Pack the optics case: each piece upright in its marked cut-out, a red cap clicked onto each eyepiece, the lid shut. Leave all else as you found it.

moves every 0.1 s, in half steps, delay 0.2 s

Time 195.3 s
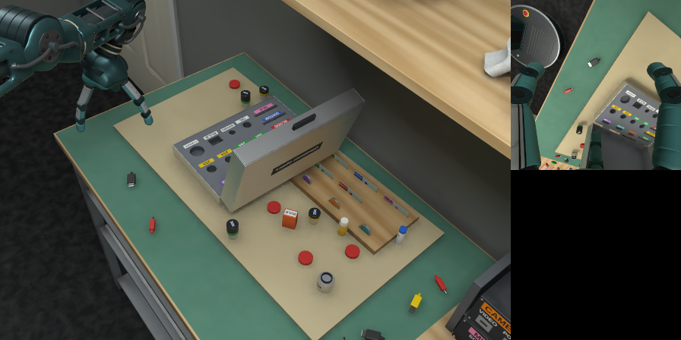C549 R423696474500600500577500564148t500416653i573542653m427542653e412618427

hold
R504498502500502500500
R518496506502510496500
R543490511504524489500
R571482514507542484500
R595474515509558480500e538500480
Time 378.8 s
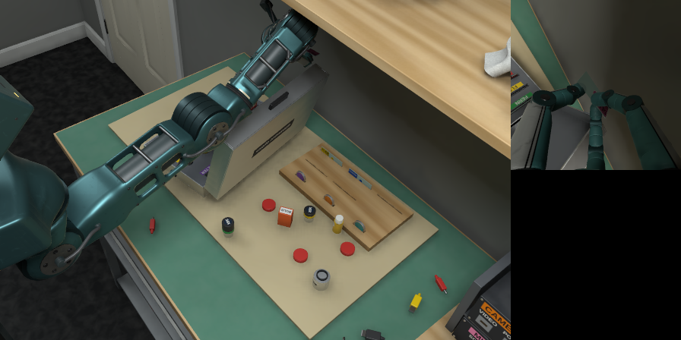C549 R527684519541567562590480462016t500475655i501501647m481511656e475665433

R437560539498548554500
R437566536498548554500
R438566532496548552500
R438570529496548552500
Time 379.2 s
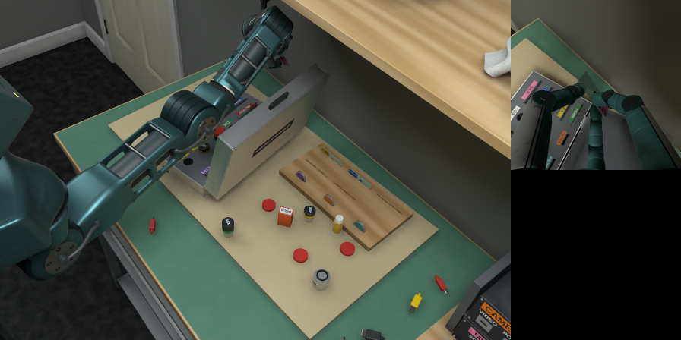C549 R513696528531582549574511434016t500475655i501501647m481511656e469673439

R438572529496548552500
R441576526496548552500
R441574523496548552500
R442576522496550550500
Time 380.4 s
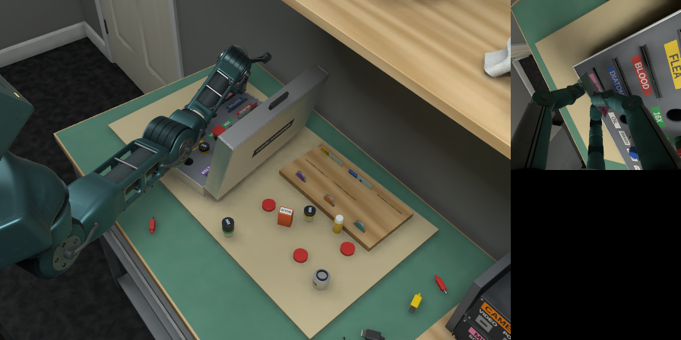C549 R484734539485593535481532407016t500475655i501501647m481511656e457692445

R500506497
R499512496500498497500
R499514499
R500514500
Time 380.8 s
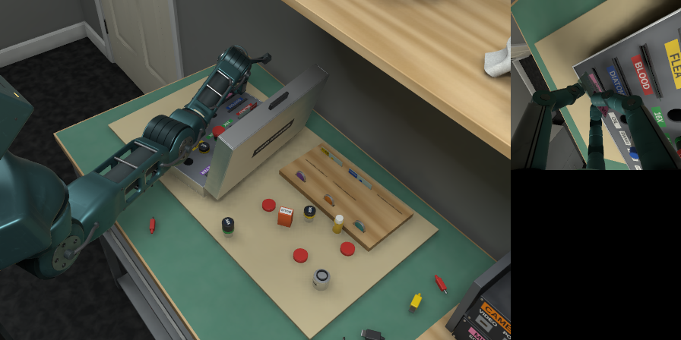C549 R484734539486593535481532407016t500475655i501501647m481511656e457694445

R499512499
R497512494
R496508496
R497508497
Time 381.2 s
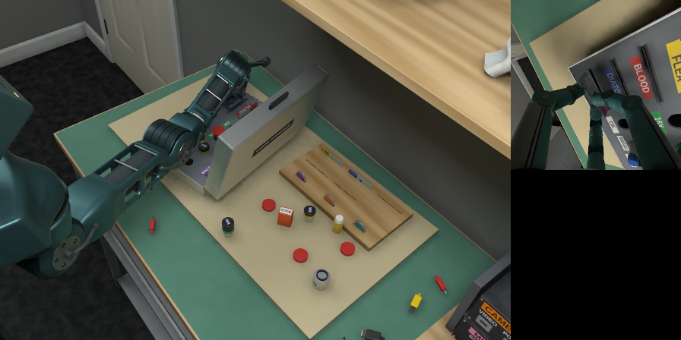C549 R484737538486593535482532407015t500475655i501501647m481511656e457696445

R499510499
R501510501
hold
hold
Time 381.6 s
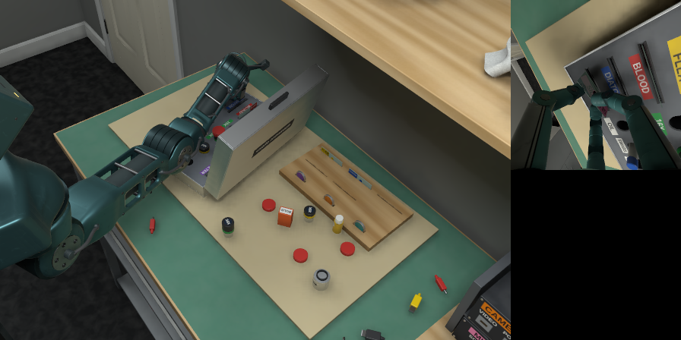C549 R484739538486593535482532407015t500475655i501501647m481511656e456698444

hold
Rt500501500i498499499m501499500
Rt500499500i499500500m501500500
Ri501500500m499501500
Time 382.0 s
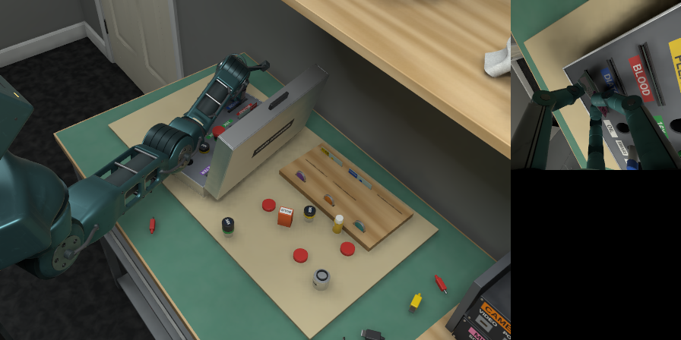C549 R484739538486593535482532407015t500475655i501501647m481511656e456697444

Rt500498500i502501500m498501500
Rt500497500i502501500m497501500
Rt500497500i503501500m497502500
Rt500495499i514508503m492504498
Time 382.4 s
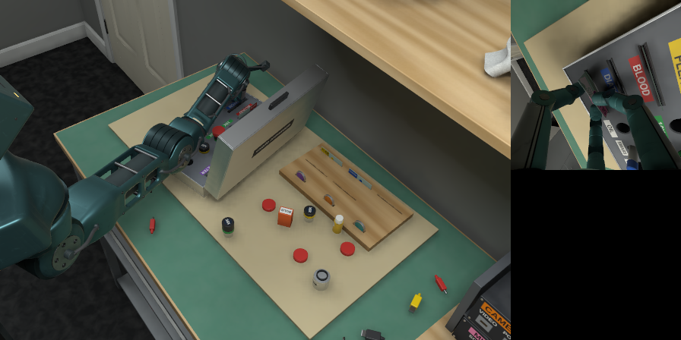C549 R484739538486593535482532407019t500473655i503502647m480512656e456697444

Rt500493498i520511504m490506497
Rt500497498i518510504m494503497
Rt500501499i511507503m499501499
Ri509505502
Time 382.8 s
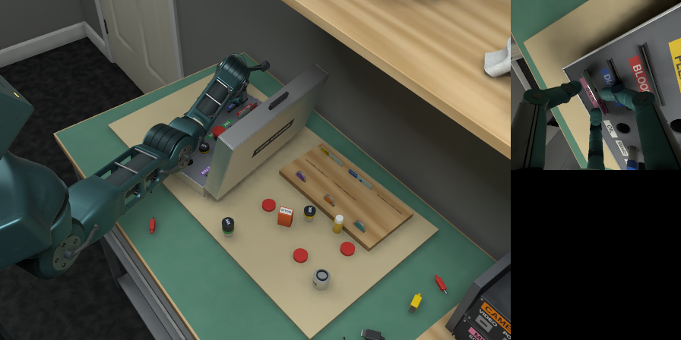C549 R484739538486593535482532407041t500467653i518511650m472516653e456697444

Ri508505502
Ri509505503m501499500
Rt500501500i509505503
R501496499i509505503
R501484499i510506503
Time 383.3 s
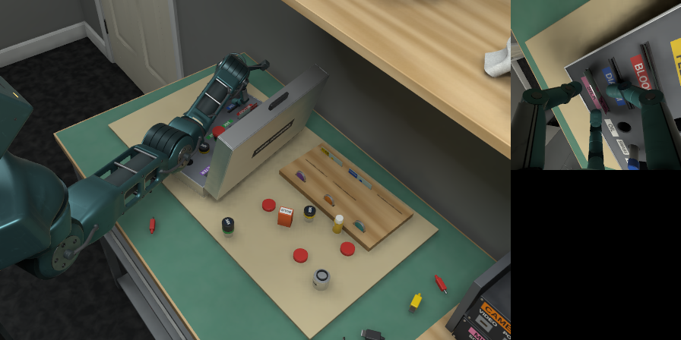C549 R484739538486593535482532407042t500469653i523513651m473515653e456697444

R503482500
R501486501i502501501
Ri496498499
Ri495497499
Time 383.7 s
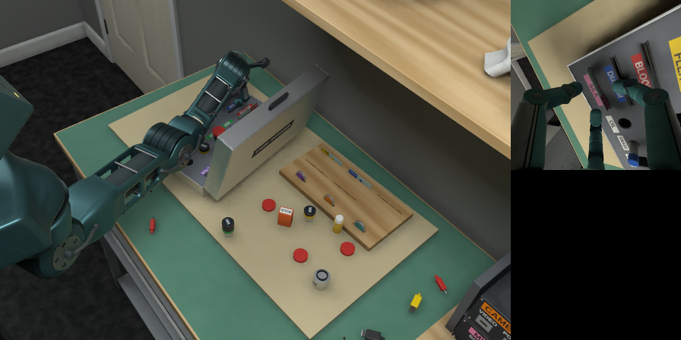C549 R484736538486593535482532407048t500470653i532518654m473515653e457696445

R500500500i496498499
R510490499500502500500t500507500i494496499m505497500
R523470497500504497500t500512500i490494500m510494500
R541446495501506493500t500513500i489493500m511494500
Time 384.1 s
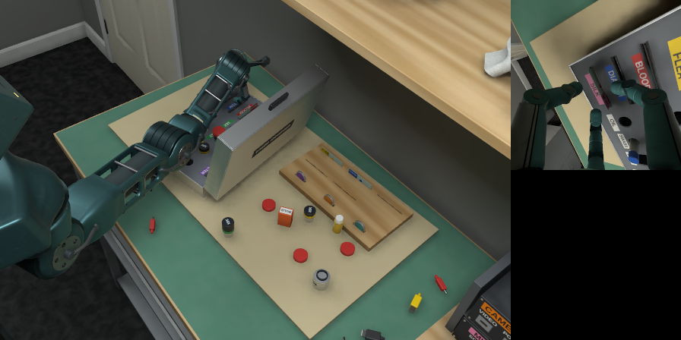C549 R484736538486593535482532407044t500470653i527516653m474515653e457695445

R557426494504506490500t500506500i489494500m510494500
R571412488506508486500t500505499i494497499m505497499
R580402484507510484500t500504498i496498498m503498498
R582400480508512486500t500508497i493496496m507496496
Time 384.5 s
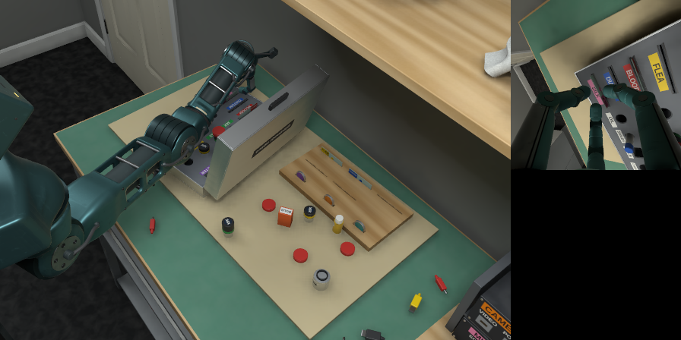C549 R493724537493593537480535408018t500483653i515509653m485509653e461686444

R586400475510512487500t500501499i497499499m502499499
R586406470511512489500t500503499i494497498m506497498
R587408465513512487500t500506497i491495495m509495495
R589414458513514487500t500508496i490494494m510494494
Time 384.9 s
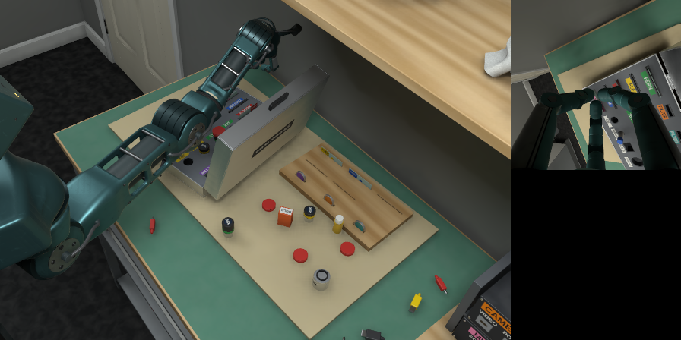C549 R511704533505590542477542412007t500488651i510506651m490506650e467674441

R592422450513516490500t500495502i505503503m495503503
R594436438511518494500t500494503
R596452426508520500500
R594474416506522506500
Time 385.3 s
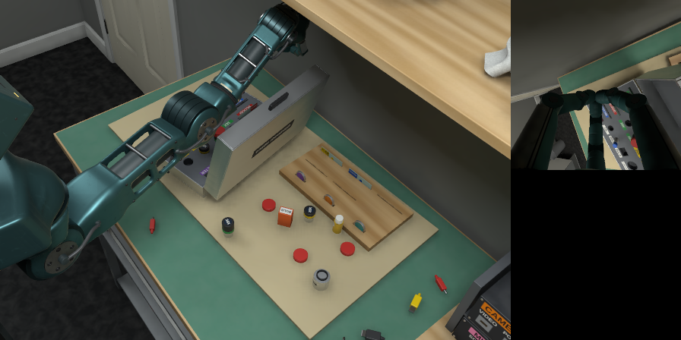C549 R530687524516586549471552419004t500489650i508505650m492505650e474667434

R591496407503522508500
R584522406499522510500
R574548408494522511500
R562572415490522510500
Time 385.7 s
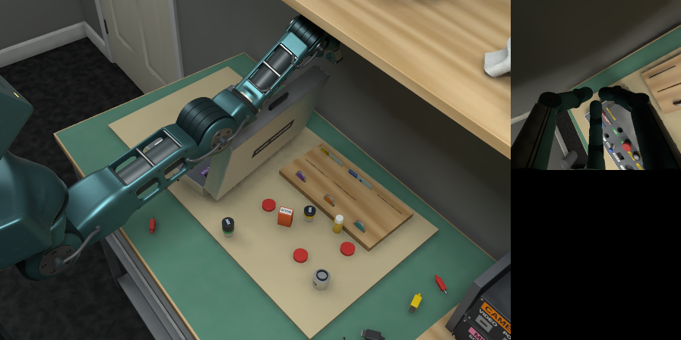C549 R549682506521584549458553427011t500486652i512507652m488507652e483667425

R552588422487520510500
R542600429487518510500
R535608433486518509500
R529614436484518507500
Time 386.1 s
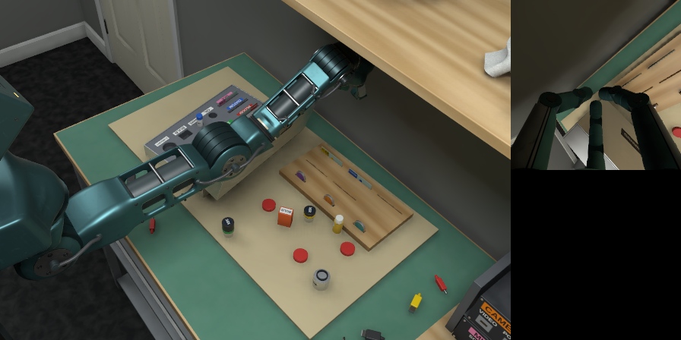C549 R561698489521589541443545431011t500486652i512507652m488507652e488678418

R524614439483518506500
R519610446483518503500
R515604453483516503500
R511588463487514502500
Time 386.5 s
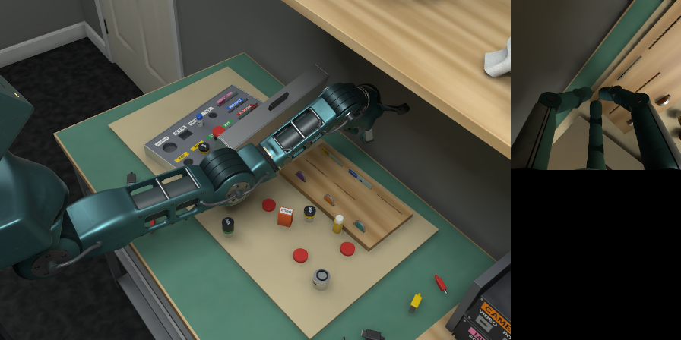C549 R567721475520594528433534434011t500486652i512507652m488507652e488691415

R507570476490510501500
R501546487494506500500
R499520496
hold
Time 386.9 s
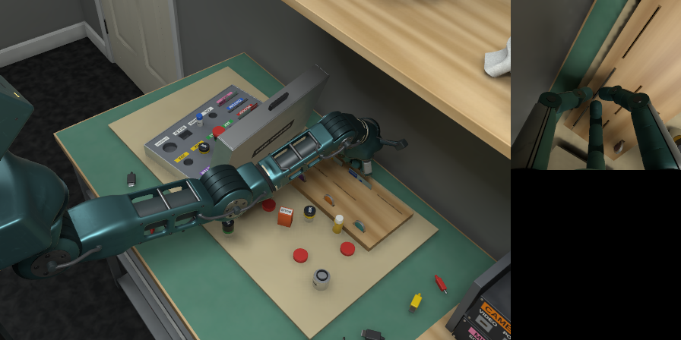C549 R569738468521596518427528438011t500486652i512507652m488507652e487697414

hold
hold
hold
R494500509
R490500516
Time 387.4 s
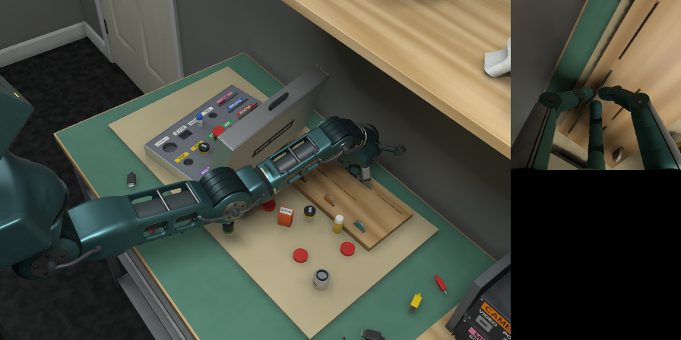C549 R569739468521596518426528438011t500486652i512507652m488507652e487698414

R489500514
hold
hold
hold
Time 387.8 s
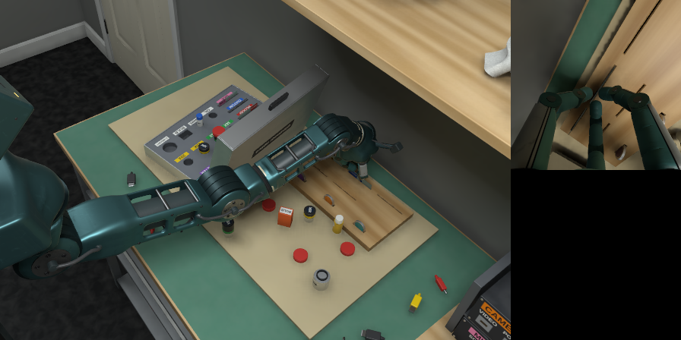C549 R567739470521596518426528438011t500486652i512507652m488507652e486699415

R500506500
R500510500499500501500
R500516500
R500516500
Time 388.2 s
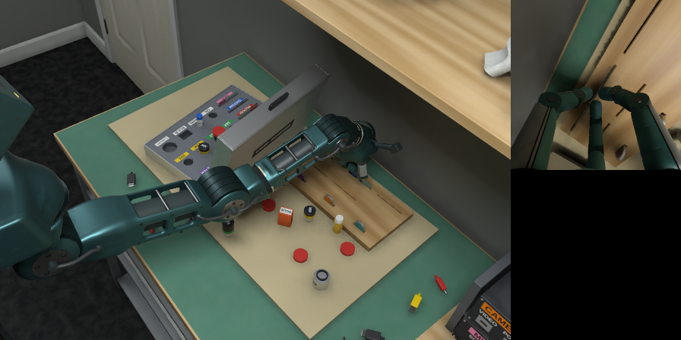C549 R567740470521596517426527438011t500486652i512507652m488507652e486698415

R499518499
R500516500
R500514500
R500512500
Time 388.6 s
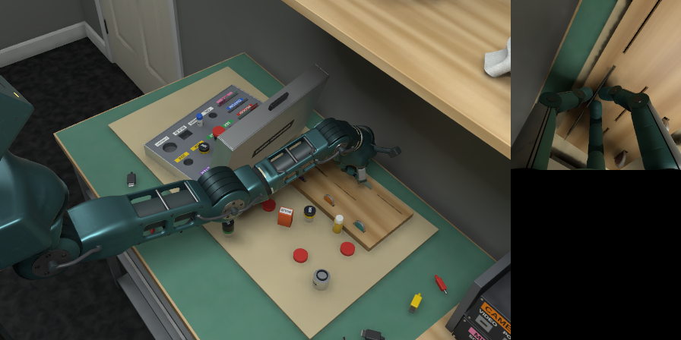C549 R567744470521596517426527438011t500486652i512507652m488507652e486699415

R500508500
hold
hold
Rt500505500i496498500m503498500
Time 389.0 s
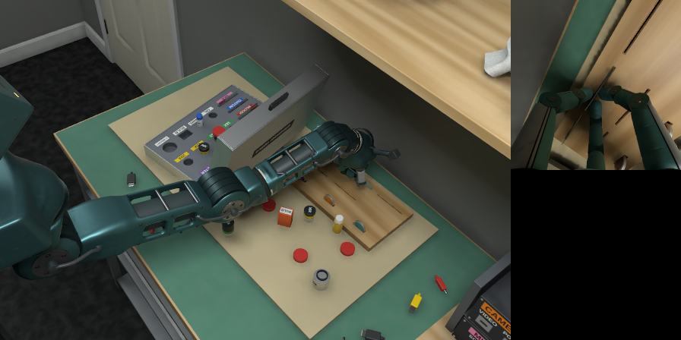C549 R567745470521596517426527438011t500486652i512507652m488507652e486699415

hold
Rt500505500i496498500m504498500
Rt500499500i496498500m504498500
Rt500499500i496497500m504498500
Ri495497500m505497500
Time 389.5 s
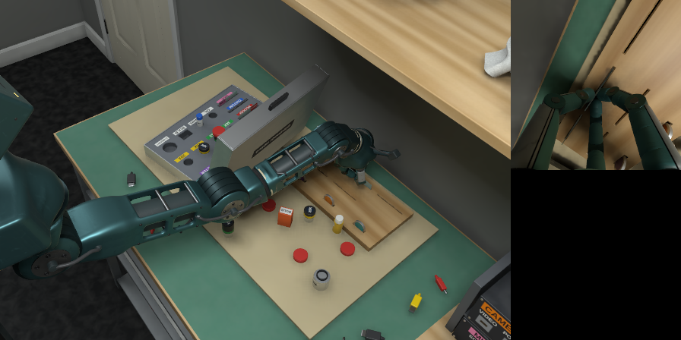C549 R567745470521596517426527438005t500489653i509505653m491505652e486699415

Rt500504498i497498498m503498498
Rt500508497i493496495m507496495
Rt500511495i488493492m511494492
Rt500511495i488493492m512493492
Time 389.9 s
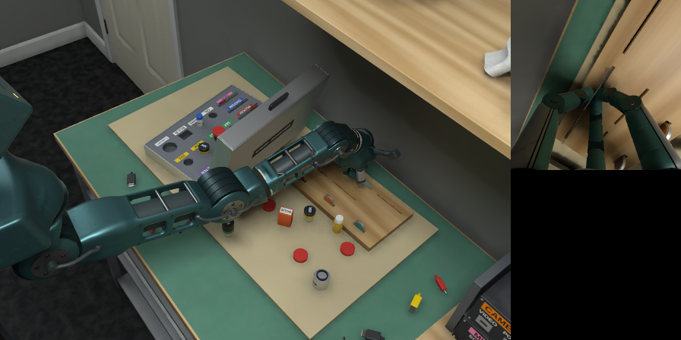C549 R567745470521596517426527438002t500488653i507504653m493504653e486699415

Ri487493492
hold
hold
R503498503
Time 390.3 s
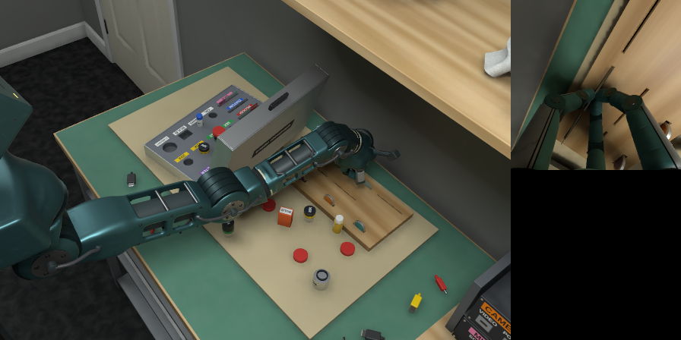C549 R567745470521596517426527438000t500490653i506504652m494504652e486699415

R503496503
R503494503
R501490501
R501488501
R503486503
R503484503
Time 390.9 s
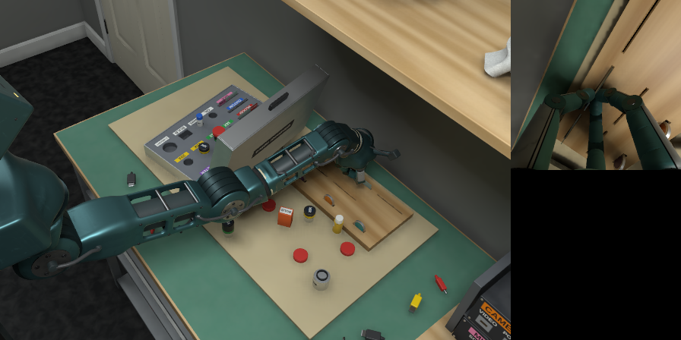C549 R567745470520596517426526438000t500490653i506504652m494504652e486699415

R503482503
R503480503
R503480503
R500488500t500510495
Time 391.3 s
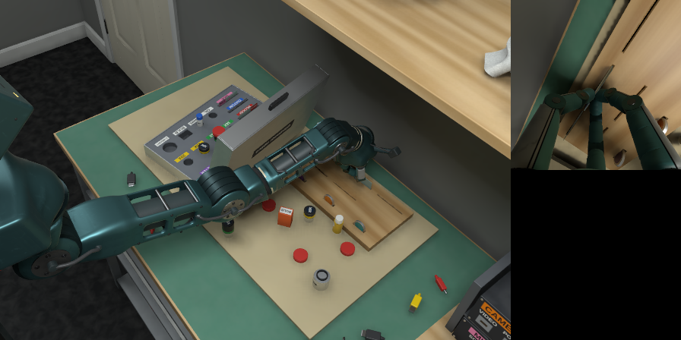C549 R567742470520596517426526438000t500490652i506504652m494504652e486698415

hold
hold
hold
R501476510506492497500
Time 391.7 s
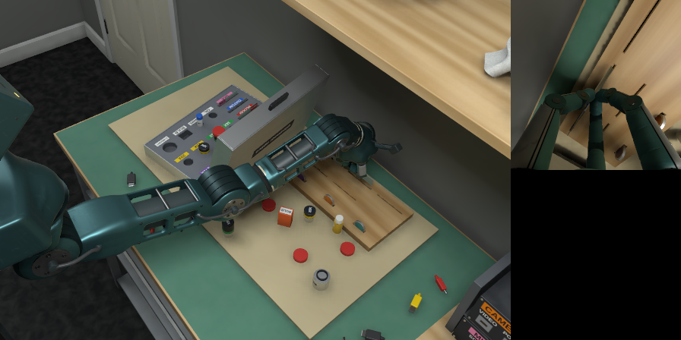C549 R567740470521596517426527438000t500490652i506503652m494504652e486698415

R499450521511484497500
R497422534516476493500
R493408544515470490500
R488396552515468484500
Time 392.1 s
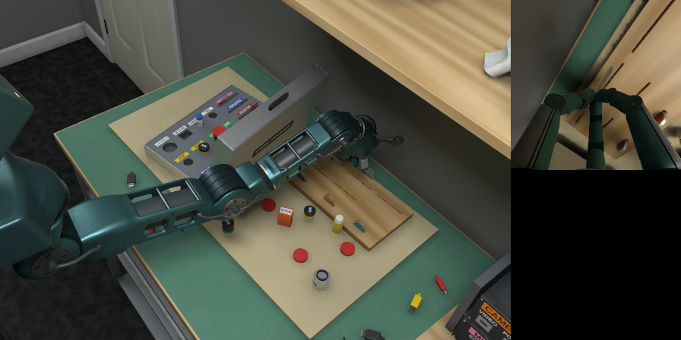C549 R567731474521594525433533433000t500490652i506503652m494504652e487696415

R483390560514468483500
R476390567513468479500
R471392570510470476500
R462398572505472475500
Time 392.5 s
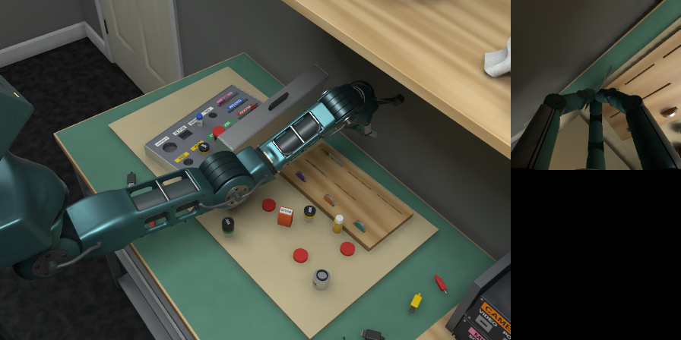C549 R564709487525588539455547424000t500490652i506503652m494504652e488686417

R457402575505472475500
R441416580500468475500
R428434581496466476500
R412466581489462477500
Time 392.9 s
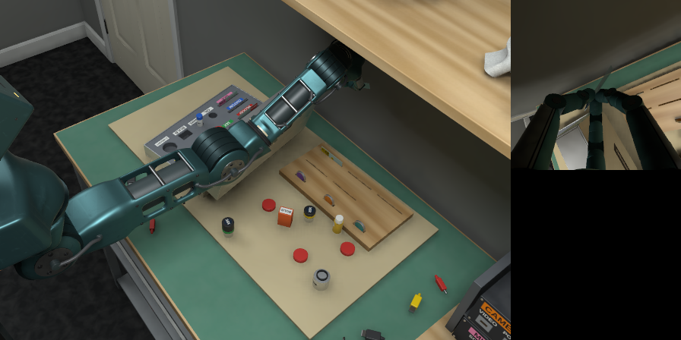C549 R555689502532582548481555419000t500490652i506503652m494504652e484676423

R402496577481458479500
R397530567476456482500
R399552557476456485500
R400572547473456487500
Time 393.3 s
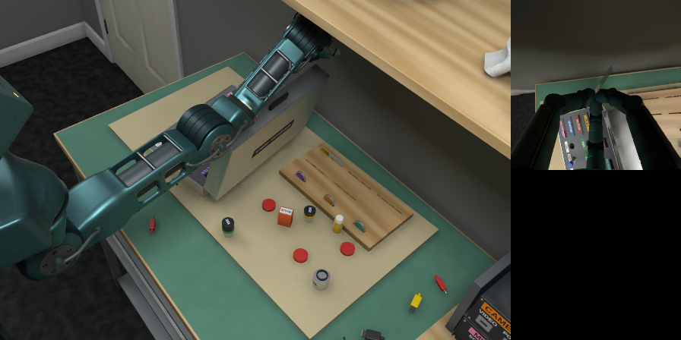C549 R536687518530583547513545412000t500490652i506503652m494504652e477671432

R403578539473458487500
R403582530473460487500
R403586528474460489500
R404590523476460490500
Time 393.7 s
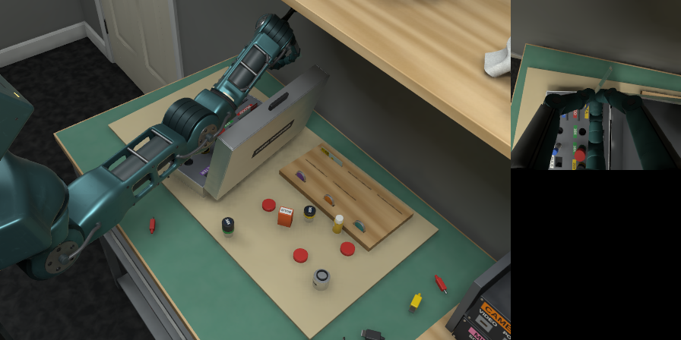C549 R515703526526588539543526414000t500490652i506503652m494504652e469676439

R408592516477460489500
R418588509480462489500
R431580505484466490500
R452568503490474493500
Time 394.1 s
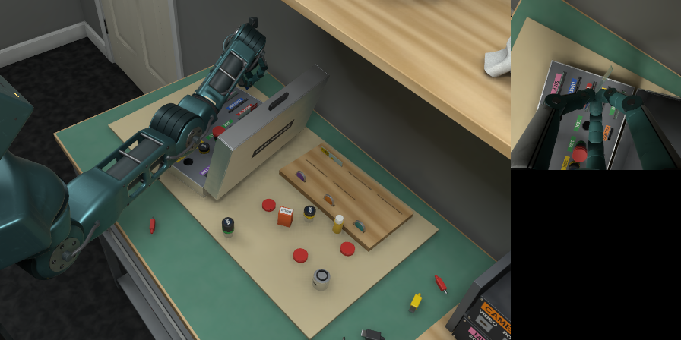C549 R496721530524592531567508427000t500490652i506503652m494504652e461685444

R472554500494482494500
R487530499
hold
R500500500
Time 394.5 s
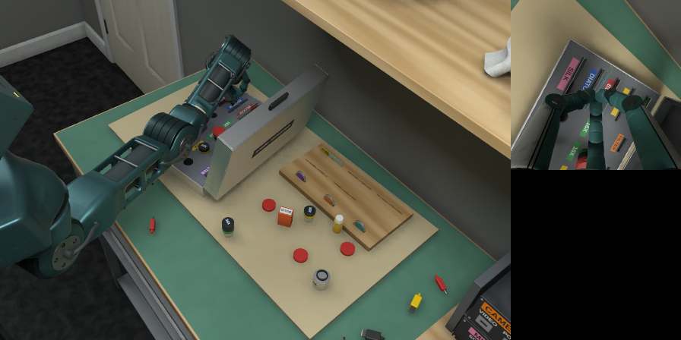C549 R489732530523592530577501436000t500490652i506503652m494504652e457692445

hold
hold
R500502497
R499504496
